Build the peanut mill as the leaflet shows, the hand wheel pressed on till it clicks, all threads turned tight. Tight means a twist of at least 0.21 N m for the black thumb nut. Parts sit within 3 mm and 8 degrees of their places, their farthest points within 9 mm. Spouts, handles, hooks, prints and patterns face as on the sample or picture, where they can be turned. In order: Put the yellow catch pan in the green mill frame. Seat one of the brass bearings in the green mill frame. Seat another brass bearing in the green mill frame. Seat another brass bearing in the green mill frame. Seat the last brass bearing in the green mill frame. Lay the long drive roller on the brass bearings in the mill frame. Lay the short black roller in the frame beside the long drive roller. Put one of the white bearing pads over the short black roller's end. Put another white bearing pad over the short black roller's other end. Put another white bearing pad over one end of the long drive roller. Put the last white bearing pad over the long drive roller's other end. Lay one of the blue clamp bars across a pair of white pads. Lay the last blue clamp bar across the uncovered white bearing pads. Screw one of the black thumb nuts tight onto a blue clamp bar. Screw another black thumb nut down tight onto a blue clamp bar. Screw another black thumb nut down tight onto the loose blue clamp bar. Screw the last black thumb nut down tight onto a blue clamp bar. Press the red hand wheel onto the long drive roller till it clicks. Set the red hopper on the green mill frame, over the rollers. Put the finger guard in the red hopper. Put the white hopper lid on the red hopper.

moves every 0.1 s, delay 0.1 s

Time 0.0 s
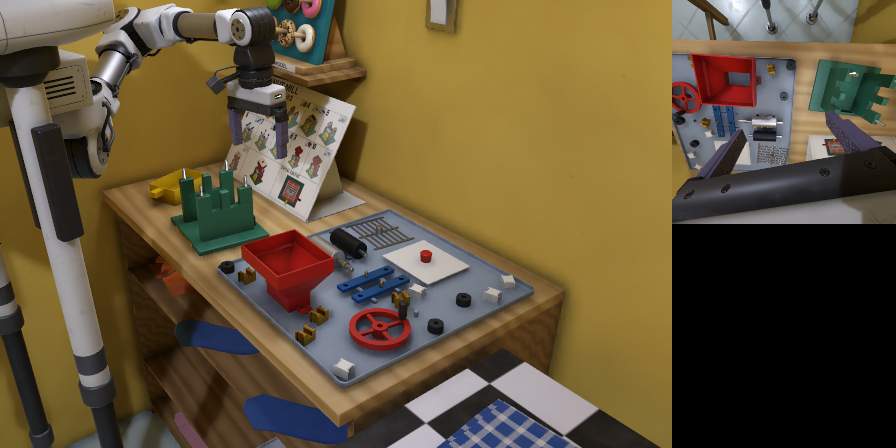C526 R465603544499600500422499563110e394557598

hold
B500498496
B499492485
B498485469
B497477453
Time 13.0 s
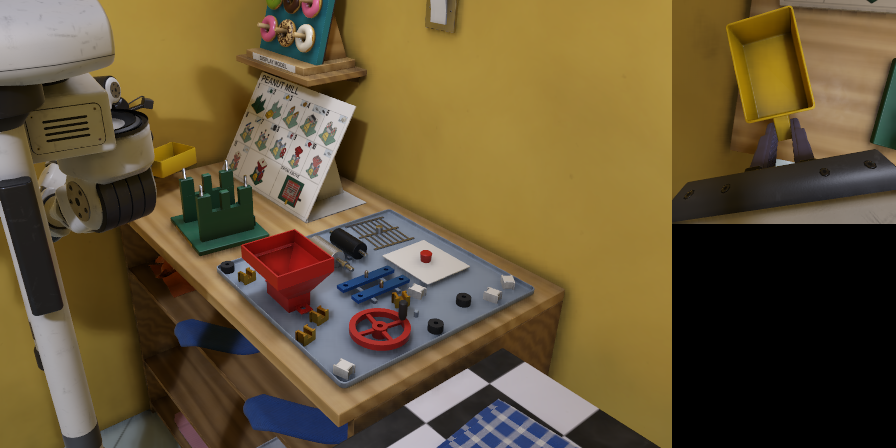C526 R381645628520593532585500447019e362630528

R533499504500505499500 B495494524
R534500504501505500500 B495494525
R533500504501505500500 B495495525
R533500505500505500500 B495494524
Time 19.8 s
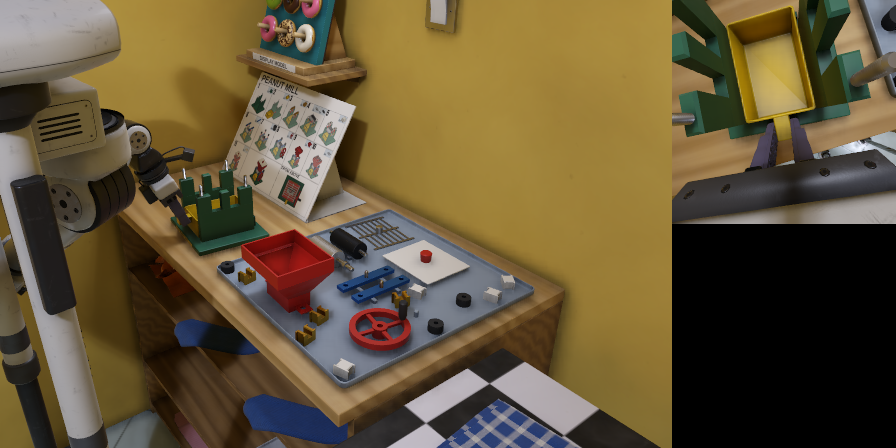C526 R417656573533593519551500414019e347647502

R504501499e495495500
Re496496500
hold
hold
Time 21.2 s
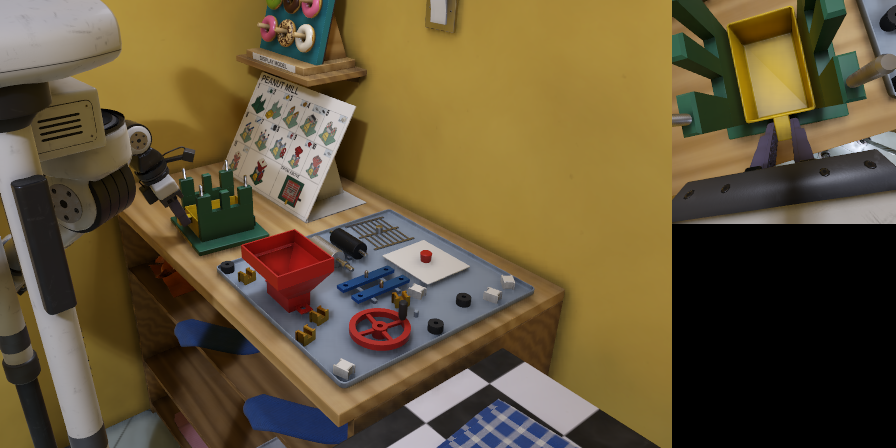C526 R417656572533593519551500414019e347647502

hold
hold
R498495499
R494486497
R491477495
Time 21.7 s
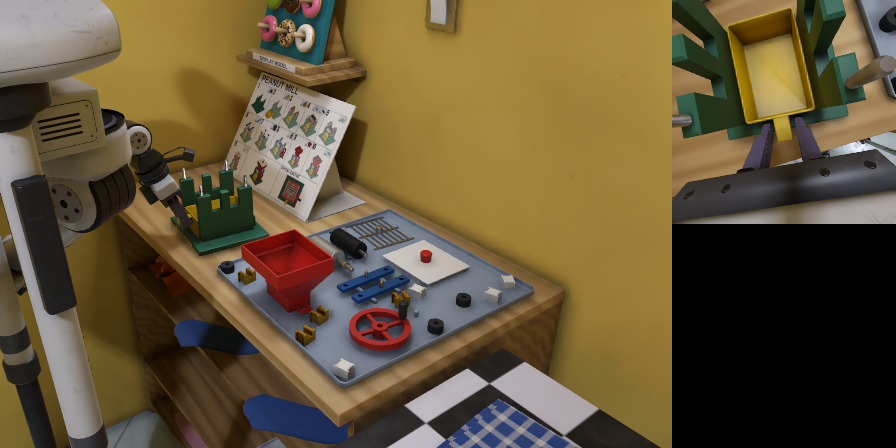C526 R417656572533592519551499414031e347647502

R490473494
R491471493e488482505
R493470492e487478507
R502467489500501501503e484467512
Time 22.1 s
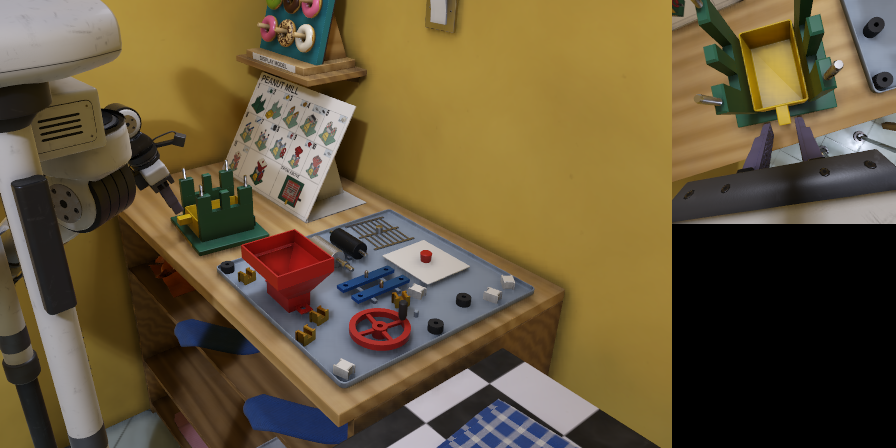C526 R413645570533592519551500414031e343642504

R517463485499502502500e480448521
R530462482499502503500e480429528
R538465480498502504500e491430535
R541468480498503504500e506445540
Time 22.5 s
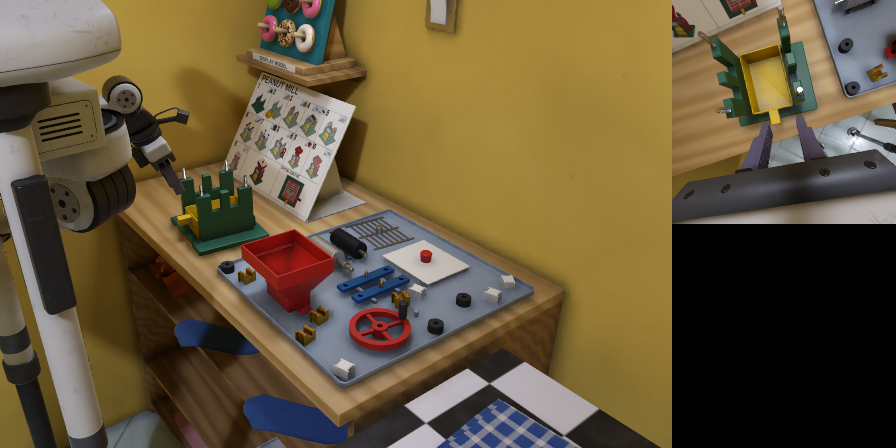C526 R419631564530594518549501413034e335622511

R543470480498503504500e516448542
R544473480499503504500e522444540
R546476478499503504500e529449540
R548484477498503503500
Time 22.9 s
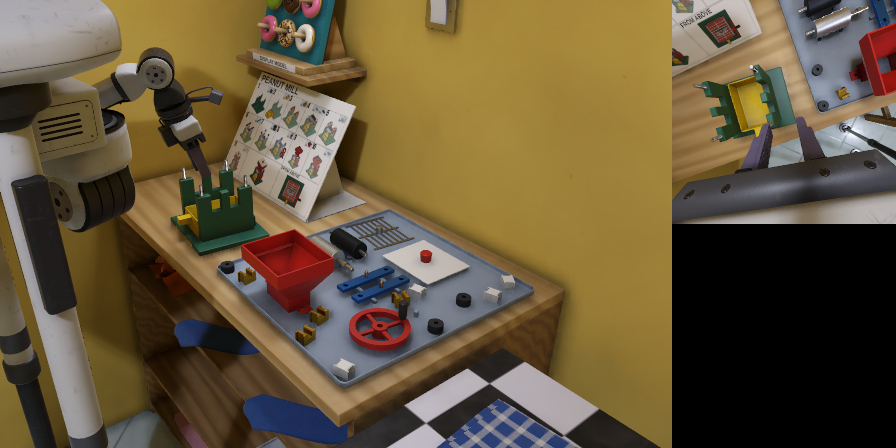C526 R436618556525596515546502411034e341598528

R550493476498503504500
R550501476498503504500
R549509475498503504500
R547516475498503503500
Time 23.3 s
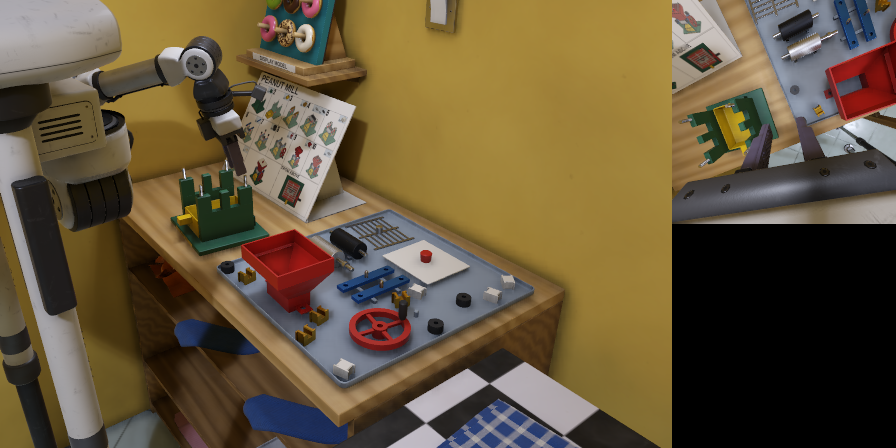C526 R456614546519597512542503409034e358583544

R546521476498503503500
R546523477498503503500
R546524477499503503500
R546524476499503503500
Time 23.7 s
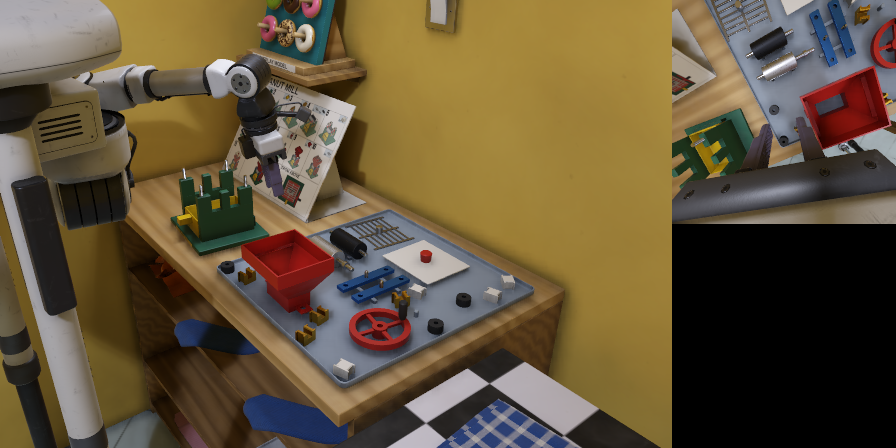C526 R475622536514599509538503408034e381579555

R546523476498503503500
R546523476498503503500e562506507
R546523476498503504500e563509503
R546523476498503504500e561510499
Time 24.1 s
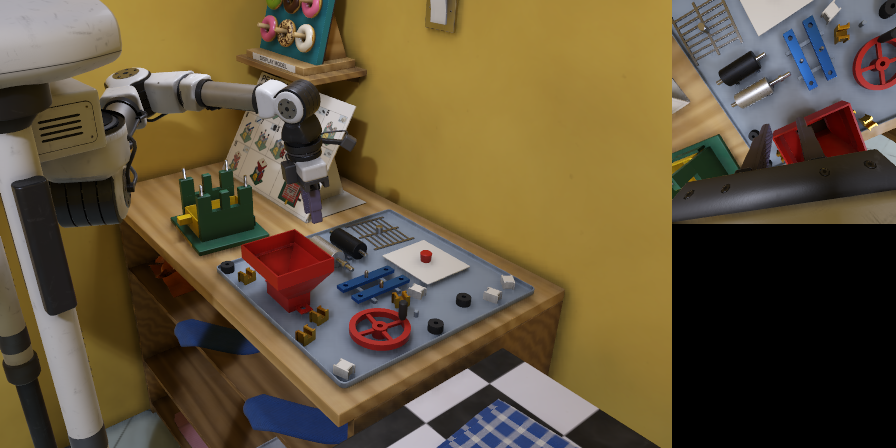C526 R494632527510599506534502406034e406579559

R546523477498502503500
R546523476498502502500
R546523476498503503500
R545522477498503503500
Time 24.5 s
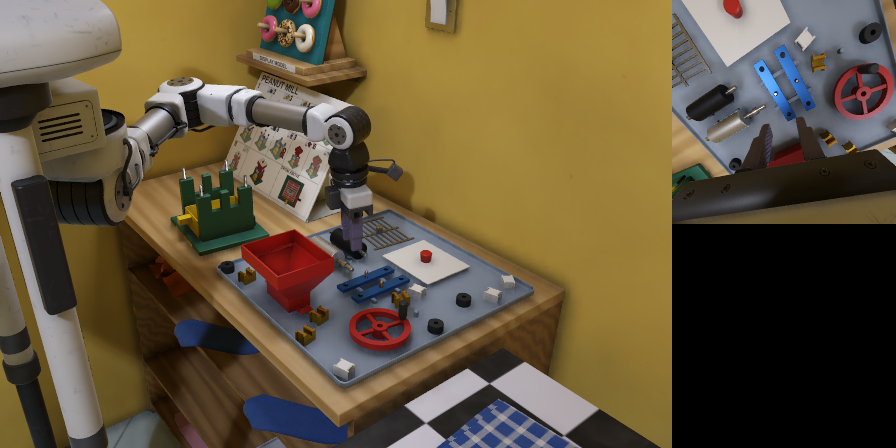C526 R512641517504600503531501405034e431584557

R543521478498503503500
R536518482
R525512487499501501500
R514506493
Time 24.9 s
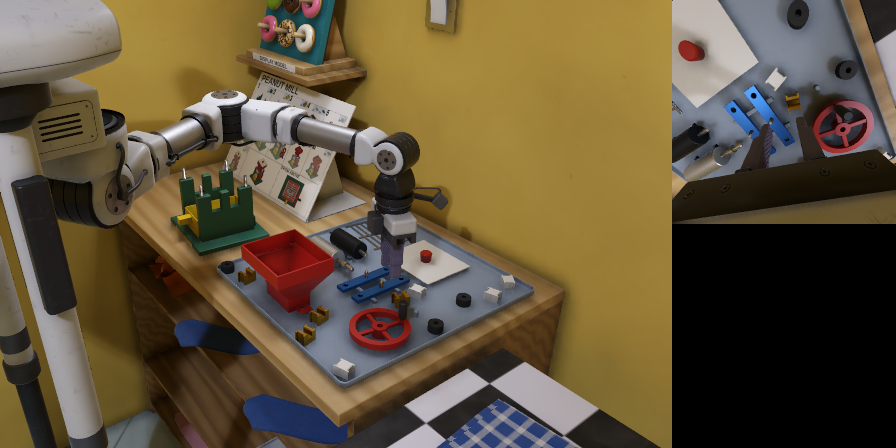C526 R530650508499600500527500404034e451588550

hold
R501501500
R500500500500501500500
R500500500
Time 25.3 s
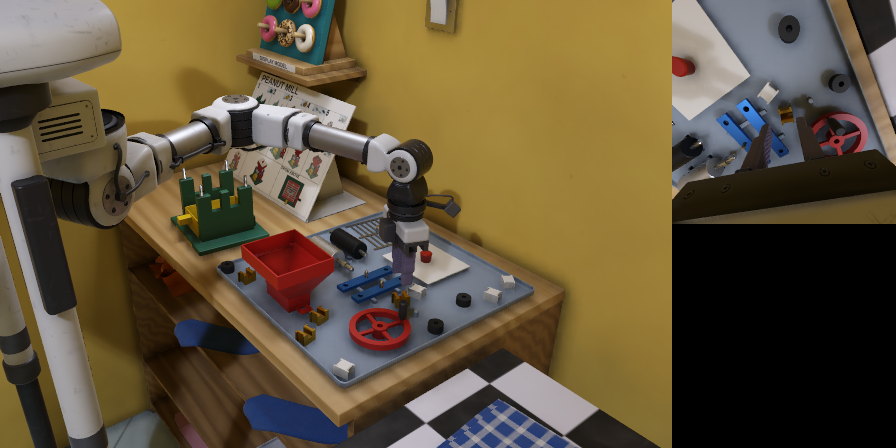C526 R533652506499600500527500404034e454589548

hold
hold
Re500496500
Re500481499
Re501469497
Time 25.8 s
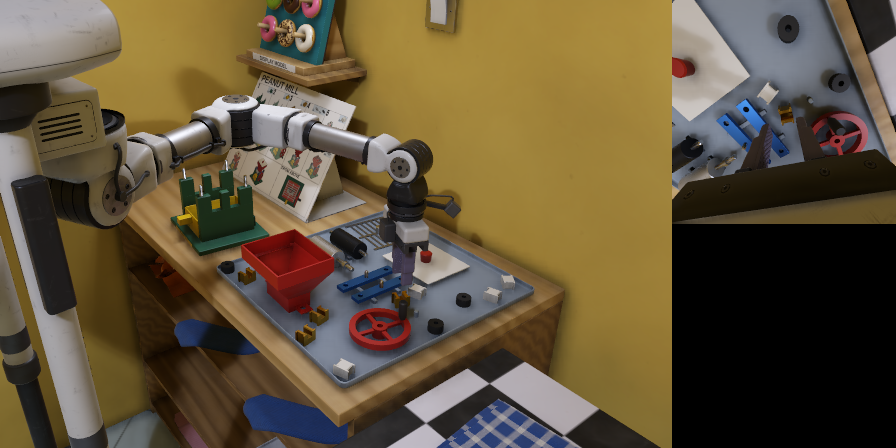C526 R533652506499600500526500404034e455588548

Re502466495
Re503466493
Re503468492
hold
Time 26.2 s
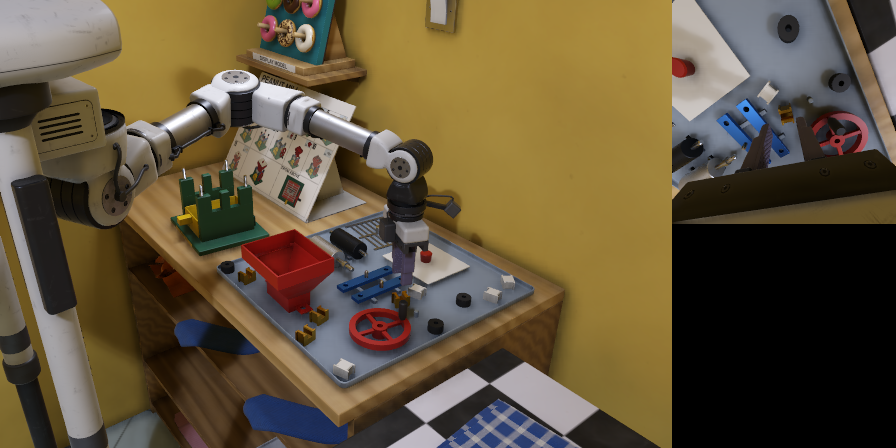C526 R533652506499600500526500403034e455575546

hold
hold
hold
R500508499
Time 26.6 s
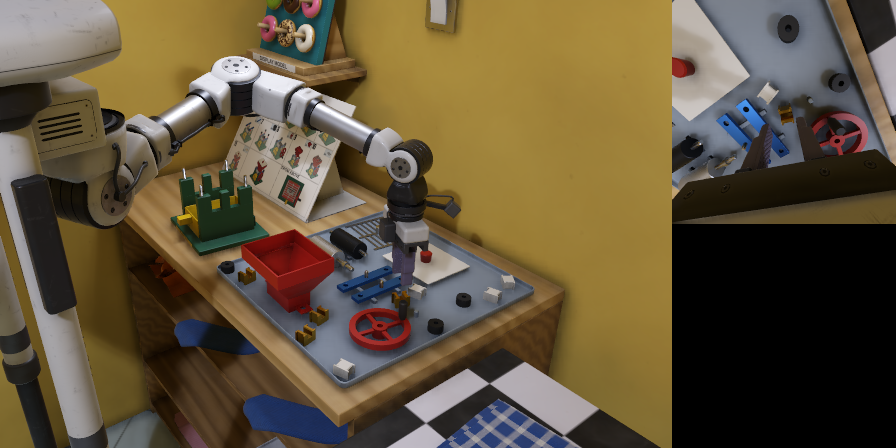C526 R533652506499600500526500404034e456571545

R500517497
R500524497
R501524499
R500520500
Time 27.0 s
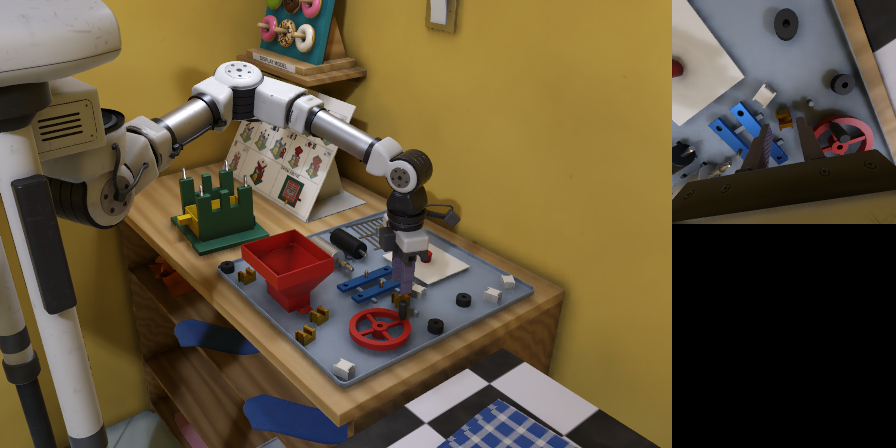C526 R533657505499600500526500403034e457574545

R500513500
R500507500
hold
hold
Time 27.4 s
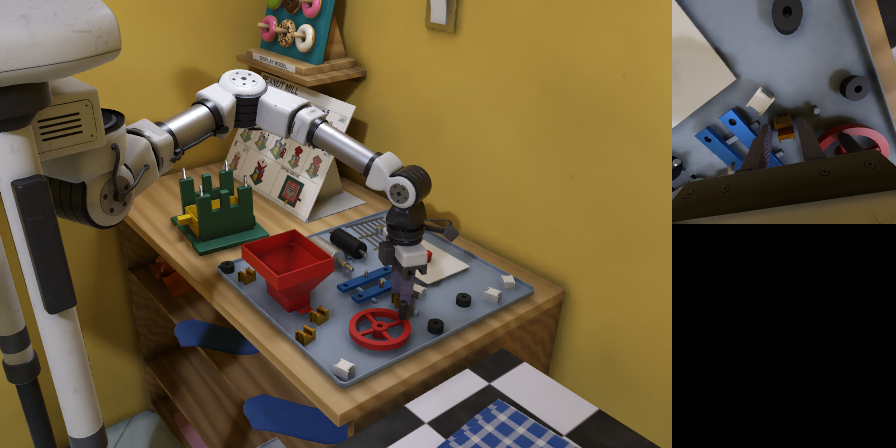C526 R533664505499600500526500404034e458577545

R500499500500500499466
hold
R500500500500500500500
hold
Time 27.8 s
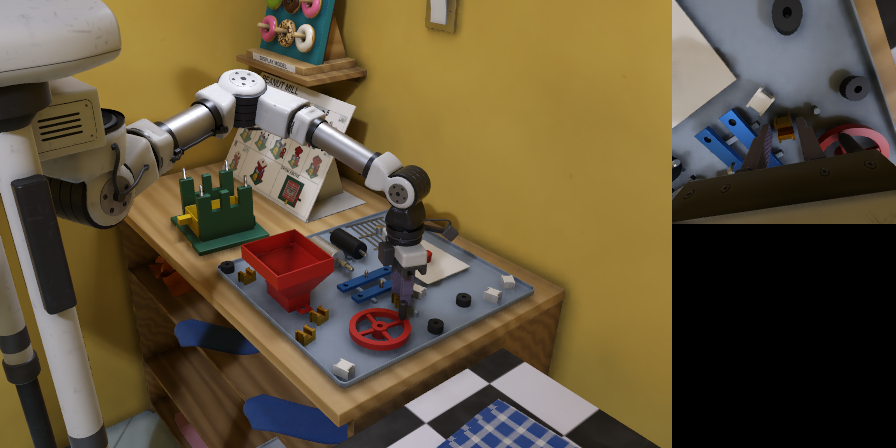C526 R533664505500600500526500404027e458577545

hold
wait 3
R499491500
R497481502
R489471509500499500500
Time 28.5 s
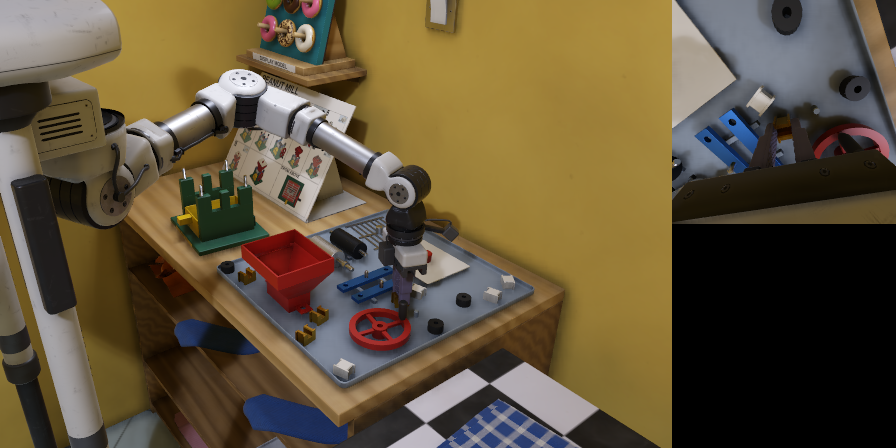C526 R533663505499600500526500404021e458576545

R478467517500498500500
R467468526500497500500
R460472531500496500500
R457475533500496501500
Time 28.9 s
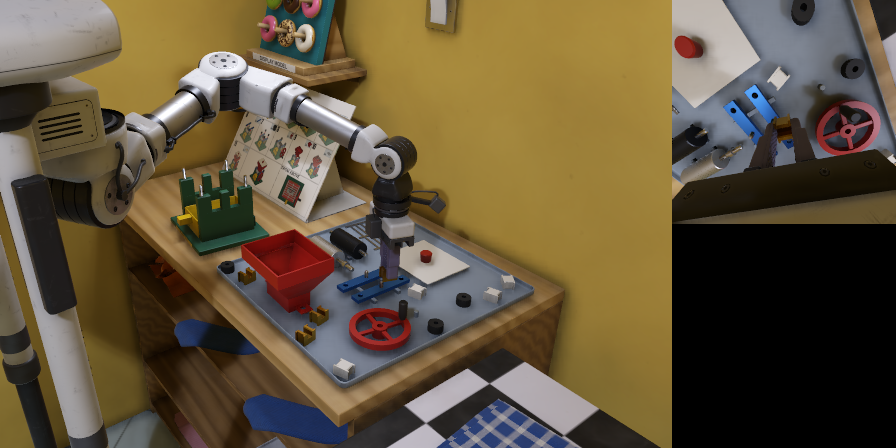C526 R525650511500600500528500404021e447568549

R458476533500496501500
R458477533500496501500e447496511
R457477533500496500500e444500509
R457477533500497500500e445496504
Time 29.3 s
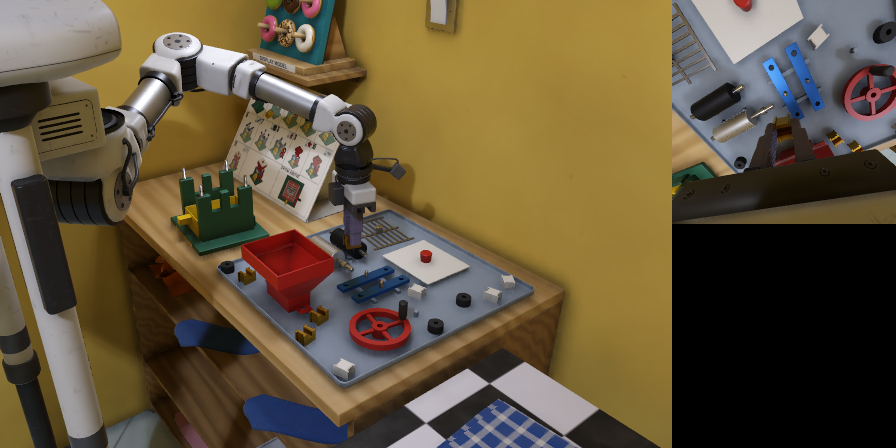C526 R508640525499600500534500406021e426562554

R458476533500497500500e446494500
R458476533500496501500e449505500
R457477533500496501500e449509498
R457479534500496501500
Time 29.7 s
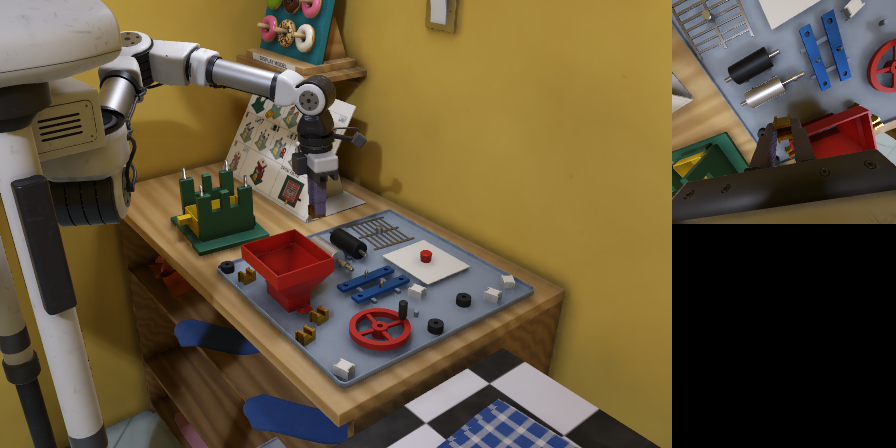C526 R491630538500600500538500408021e403562555

R457480534500496500500
R456483534500496500500
R455487535500496500500
R455492536500496500500
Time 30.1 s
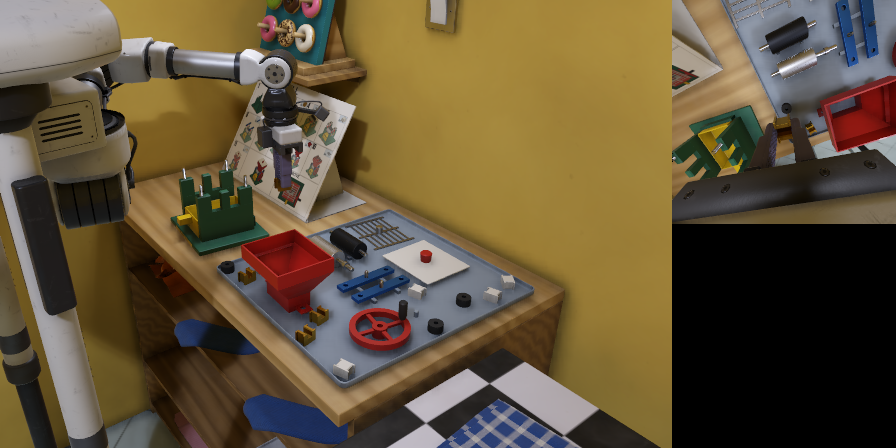C526 R473622552500600500544500410021e383563552

R455497536500496500500
R455505535500496501500
R458512533500497501500
R470519524500498500500
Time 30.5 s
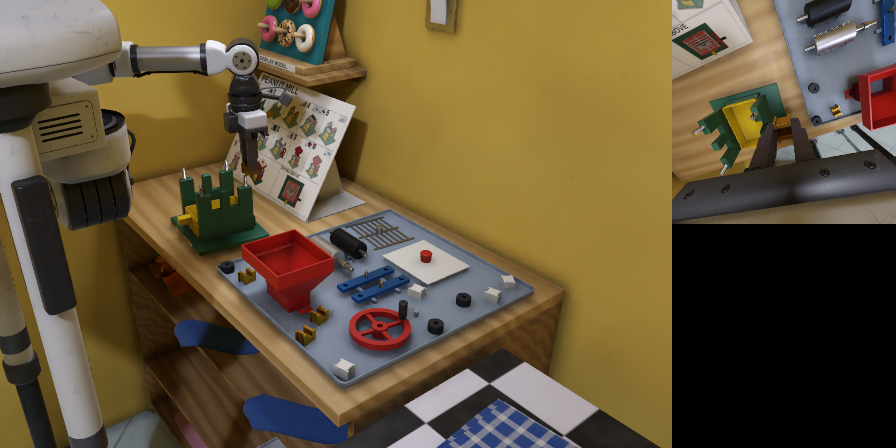C526 R454621566500600499549499413021e367565545

R483522514500498500500
R493518505
R498509501
R500503500
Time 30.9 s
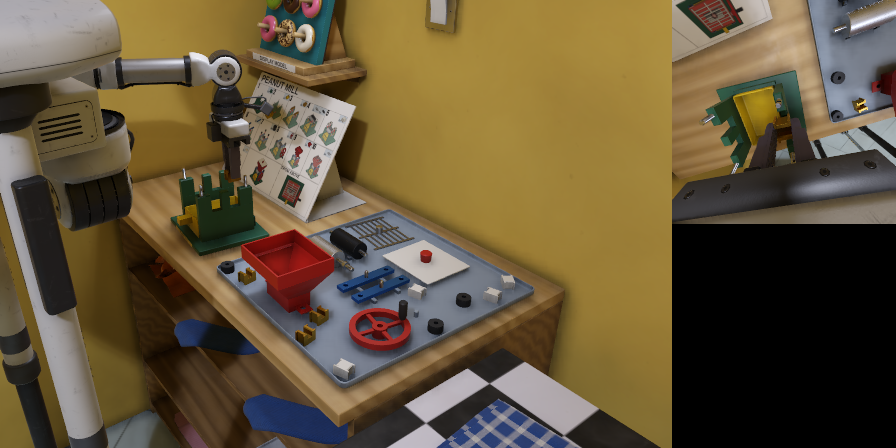C526 R446629573500600499551499414021e361569543

R501501500
R501501500
hold
hold
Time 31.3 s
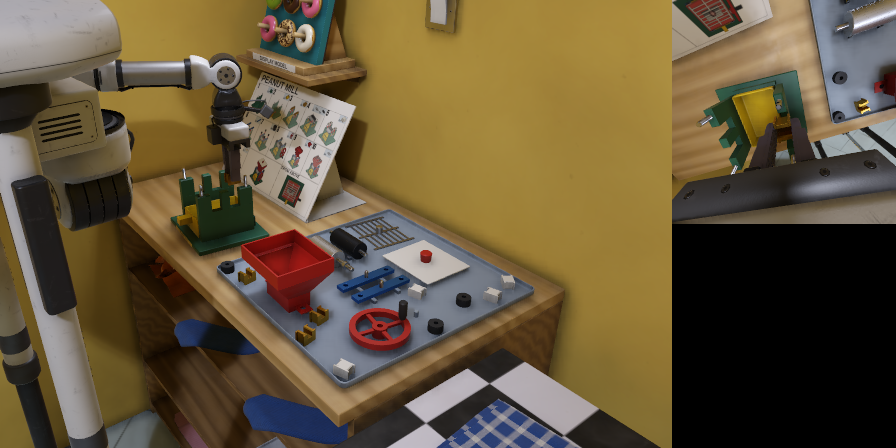C526 R446630573500600499551499414021e361570543

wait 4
R501500500
hold
hold
hold
R499505500
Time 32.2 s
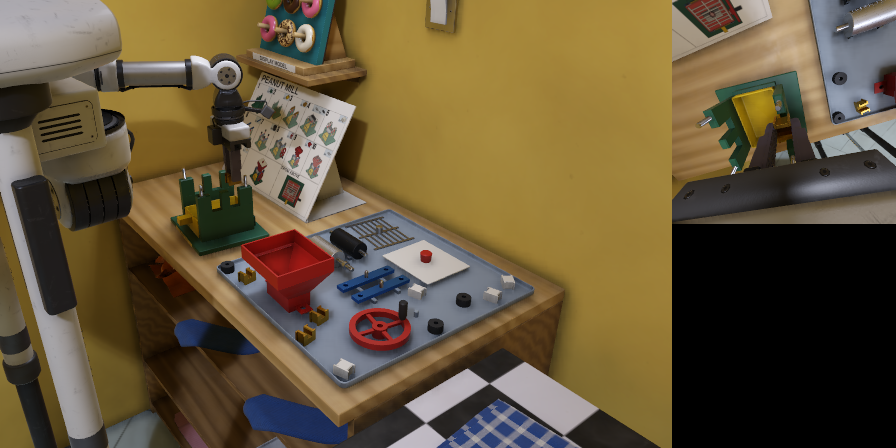C526 R446630573500600499551499414021e361570543

R499511500501501500500
R499513500
R500511500
R500512499
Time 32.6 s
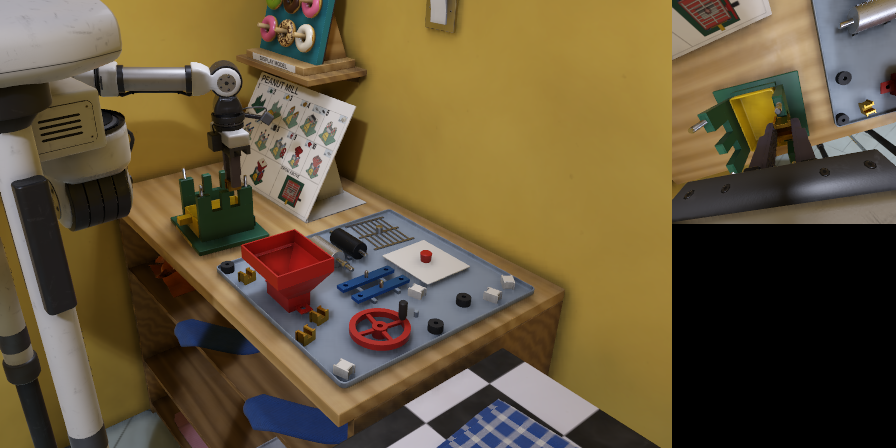C526 R446634573500600500550500414021e361571544

R500516499
R500518500
R500517500
R500514500
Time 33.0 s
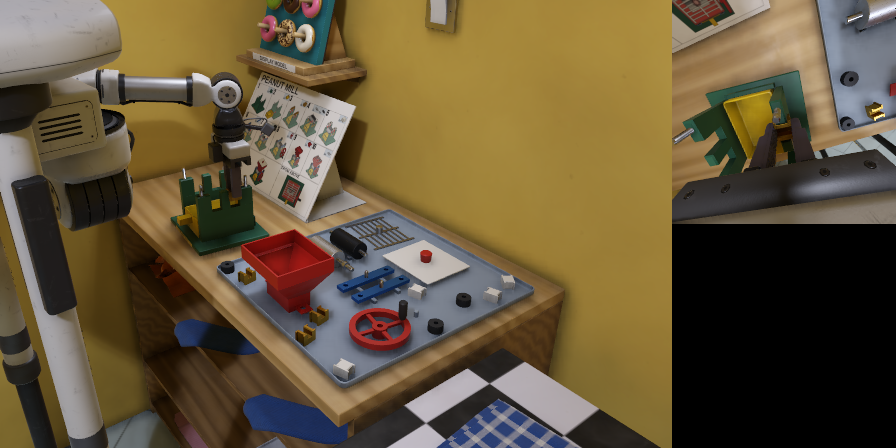C526 R446640573500600500550500414021e361574544

R500510500
R500505500
hold
hold
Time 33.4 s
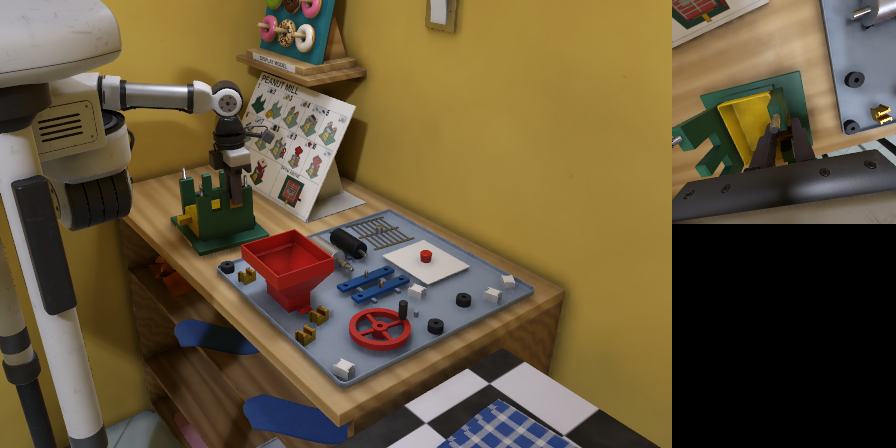C526 R446644573500600500550500414021e361576545

R500501500500500500511
hold
hold
hold
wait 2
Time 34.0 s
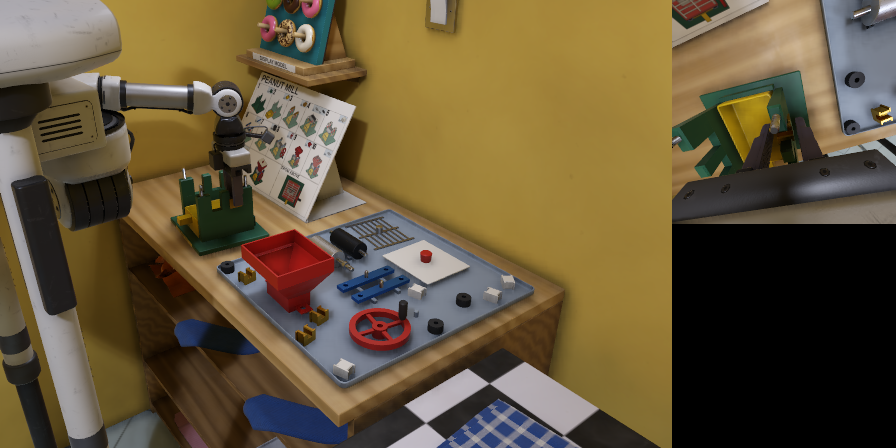C526 R446644573500600500550500414032e361576545

R500494500
R500483500
R500474500
R500469499499499500500
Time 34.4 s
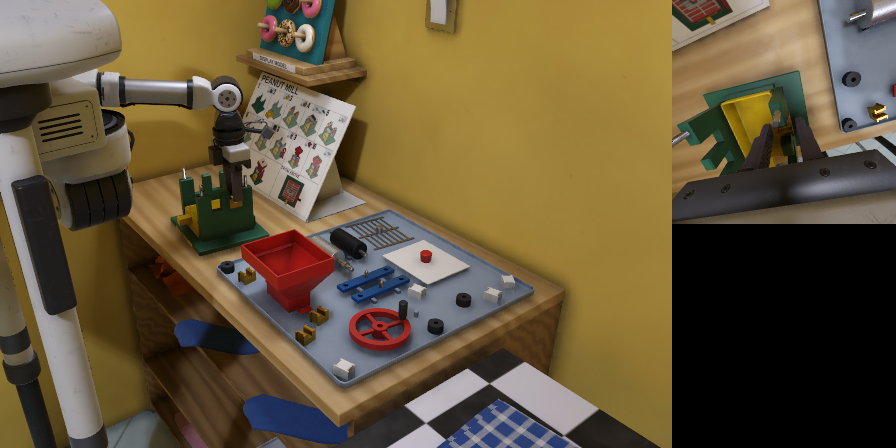C526 R446640573500600500550500414032e361575544

R502476487498498499503
R507490468497495498500
R510506453496493497500e493506497
R511517447495492496500
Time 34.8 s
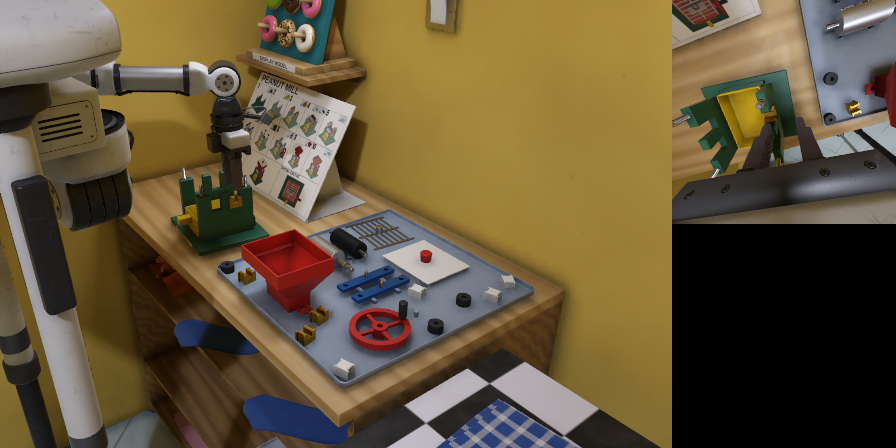C526 R447632565502600497554497416032e360570543

R512524447495492496503
R512526446495491496503
R512526447494492496500
R511524450494492496500
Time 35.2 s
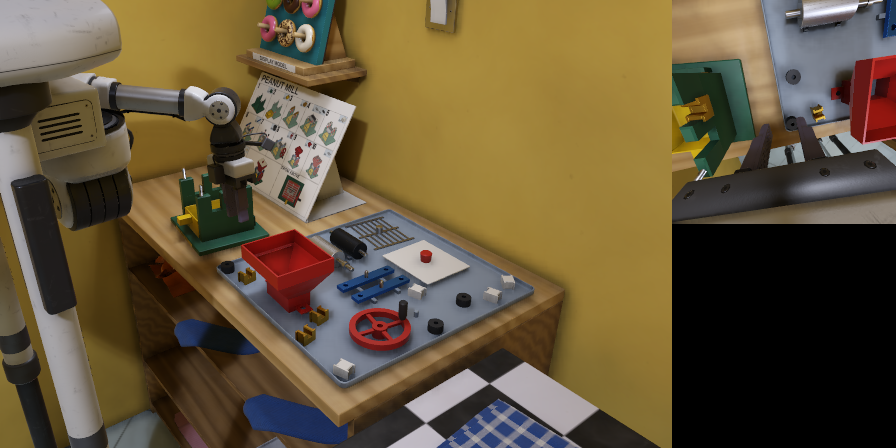C526 R452642543508599492564489424035e358575542

R509520458495494497500
R506514470497496498500
R503508483498497499500
hold
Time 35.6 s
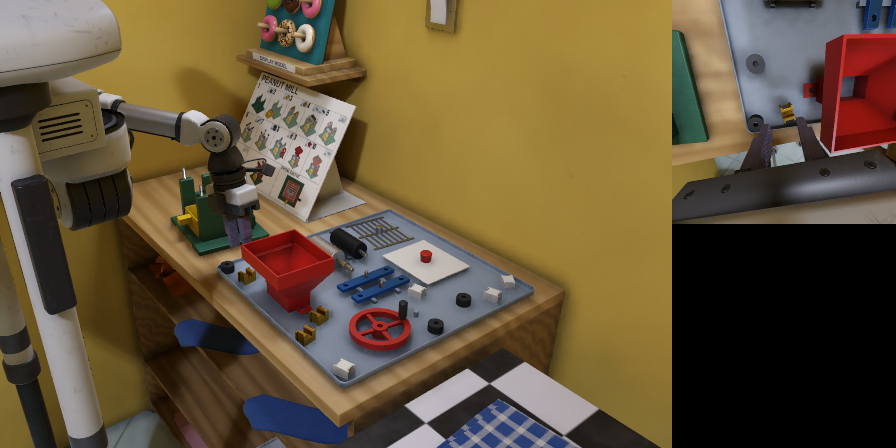C526 R455649528512598487569482430035e359580544

hold
R500500500
hold
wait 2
R502509500
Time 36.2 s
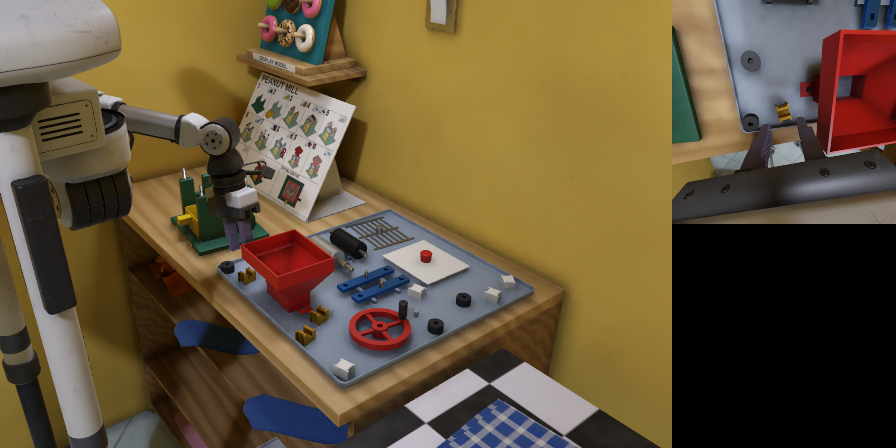C526 R455650527513598486570481431035e359580544

R503518499
R504523497
R504523497
R503519498
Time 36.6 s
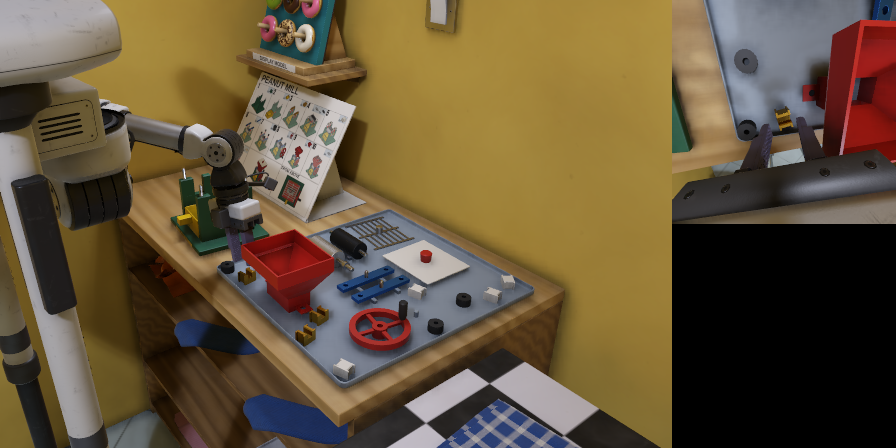C526 R457657526513598486570482431035e361583546

R502513499
R501506499
hold
hold
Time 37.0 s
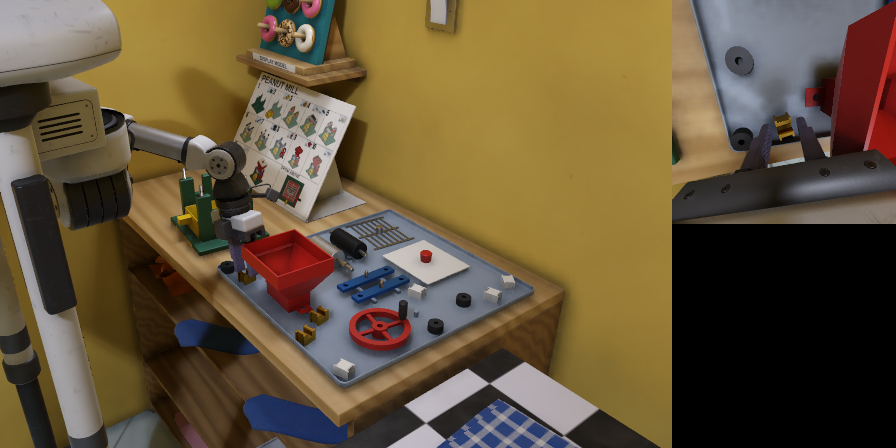C526 R457662526513598486570482431035e362586547

R500500500500500500465
hold
hold
hold
hold
